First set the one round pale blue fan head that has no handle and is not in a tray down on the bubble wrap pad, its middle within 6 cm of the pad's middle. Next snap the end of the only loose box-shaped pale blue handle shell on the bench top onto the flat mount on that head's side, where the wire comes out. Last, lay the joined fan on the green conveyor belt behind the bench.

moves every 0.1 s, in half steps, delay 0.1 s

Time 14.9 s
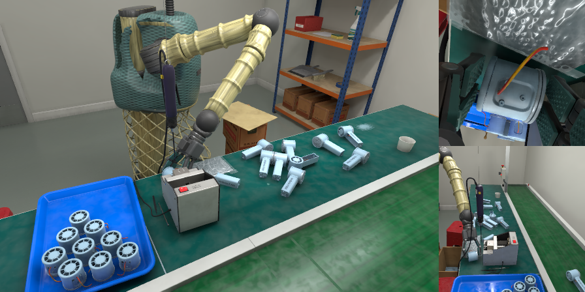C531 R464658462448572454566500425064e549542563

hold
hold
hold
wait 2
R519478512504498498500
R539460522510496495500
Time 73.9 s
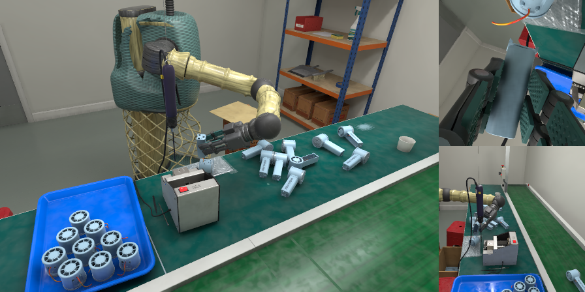C531 R494630468413546520490525404028e555617574

R526512504502496513500
R550526507504492525500
R550538510505490531500
R530540511502492528500
R506532511501496520500
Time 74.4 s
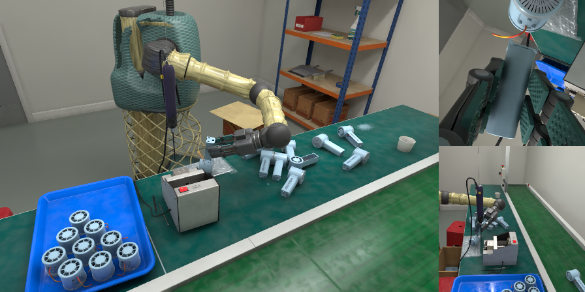C531 R502635469407532517492526404028e554624579

R492524509501498511500
R488516505
R489510503
R492506503500500497500
R495506503500502492500
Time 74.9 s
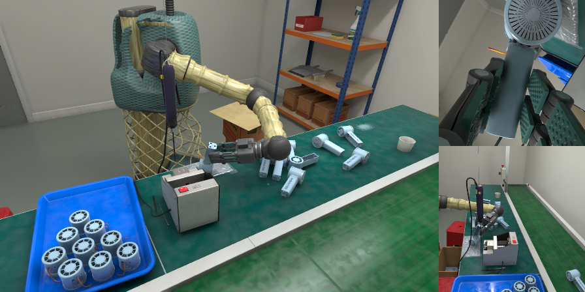C531 R501641471404522515491525404028e551632582

R493502502498504485500
R492502500497506479500
R492502500499506477500
R492502500499506477500
R492504500499504480500
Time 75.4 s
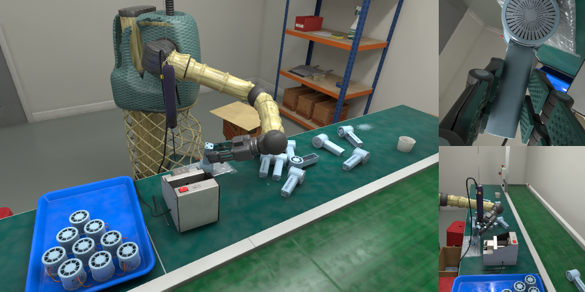C531 R499641471408535518491525404028e553627580

R493508502498504485500
R496514504498502490500
R497520506
R499524504
R499526504
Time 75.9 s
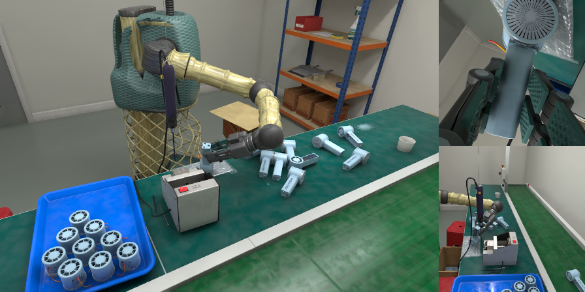C531 R498641472412544520491525404028e554622579

R497526503501500496500
hold
hold
R497512500
R497496497
R497476497
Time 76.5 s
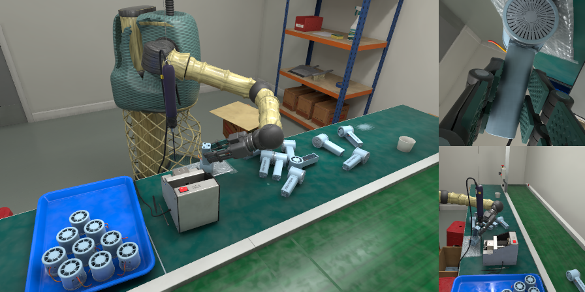C531 R498641472412544520491526404028e554622579

R499458499
R500458503
R501472501
R500486500
R500494500
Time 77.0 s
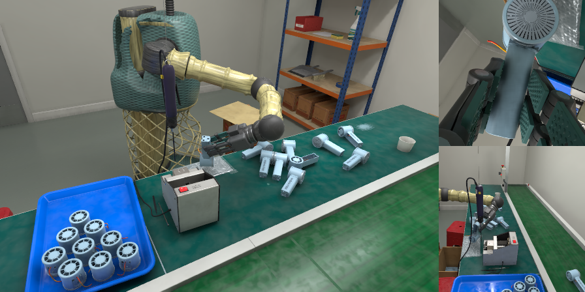C531 R498633471413546520492525404028e556617579

hold
hold
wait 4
R500502500
hold
hold
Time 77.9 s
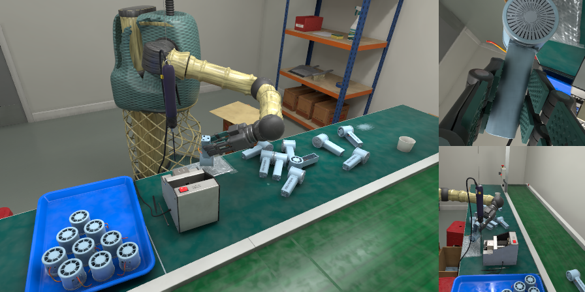C531 R498633471413546520491525404028e556617579

hold
R517494475499500486500
R534490447498500469500
R539488436499500462500
R539488436498500460500
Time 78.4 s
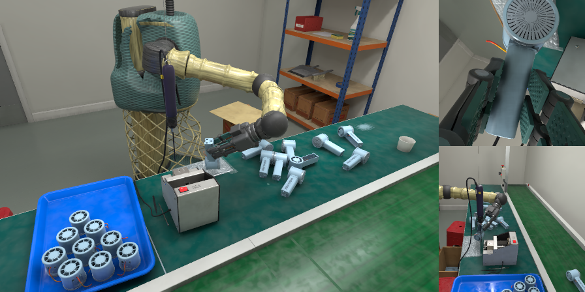C531 R503632464420557520495526404028e556611573

R540488434498500460500
R539488436497498462500
R539488436497498462500
R542488435498500460500
R542492435498500460500
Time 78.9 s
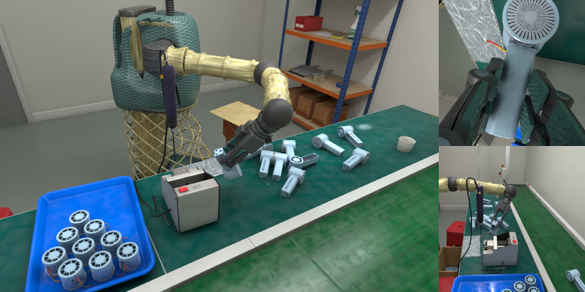C531 R514629446444581518504525403028e555592556

R542500433498500460500
R544510430497500462500
R546516428497500462500
R547524427496500459500
R547526424496500459500
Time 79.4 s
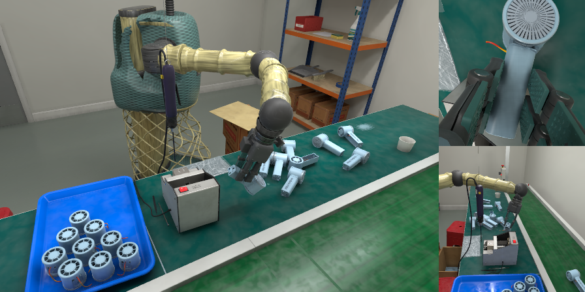C531 R526631428475595517512521403028e549577539

R547524424496498459500
R545524425497500462500
R545524425497500462500
R547526427496500459500
R547526424496500459500
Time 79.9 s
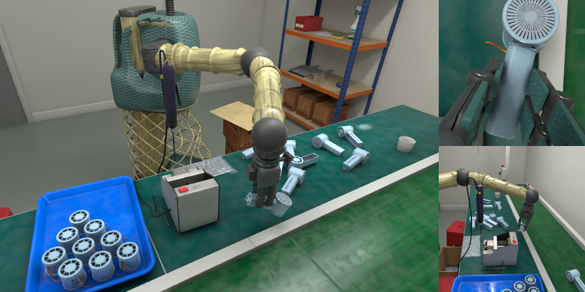C531 R539638407509598516519514403028e537570519

R547524424496500459500
R545522425496502459500
R544522427497502462500
R543524431497500465500
R538524440497500468500
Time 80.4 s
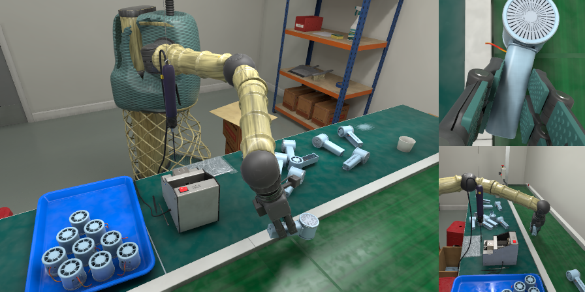C531 R551645387542590515522505403028e521572498

R526524456497502473500
R516526474496502483500
R509528490
R504526501
R502522507499500499500
